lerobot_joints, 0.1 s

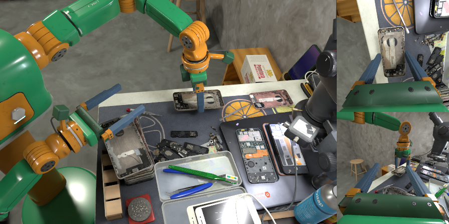R joints 25 2 -67 114 -147 28 -5, 255 237 147, 15 99 2, 99 -15 -1, 80. L joints -30 106 19 89 97 -72 -130, 352 427 46, 12 12 -99, 69 -72 0, 69. Torso joints 644. Camera 565 -36 640, -34 49 -80, 80 61 4
{"right_j1.pos": 24.9, "right_j2.pos": 2.5, "right_j3.pos": -66.7, "right_j4.pos": 113.6, "right_j5.pos": -146.8, "right_j6.pos": 27.7, "right_j7.pos": -4.8, "right_grip.pos": 100, "left_j1.pos": -29.6, "left_j2.pos": 106.0, "left_j3.pos": 18.7, "left_j4.pos": 88.7, "left_j5.pos": 96.8, "left_j6.pos": -72.2, "left_j7.pos": -130.3, "left_grip.pos": 86, "t1.pos": 643.7}

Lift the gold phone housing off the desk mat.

{"right_j1.pos": 24.9, "right_j2.pos": 2.5, "right_j3.pos": -66.7, "right_j4.pos": 113.6, "right_j5.pos": -146.8, "right_j6.pos": 27.8, "right_j7.pos": -4.8, "right_grip.pos": 100, "left_j1.pos": -21.4, "left_j2.pos": 106.8, "left_j3.pos": 18.9, "left_j4.pos": 90.4, "left_j5.pos": 97.6, "left_j6.pos": -80.8, "left_j7.pos": -126.8, "left_grip.pos": 79, "t1.pos": 643.8}
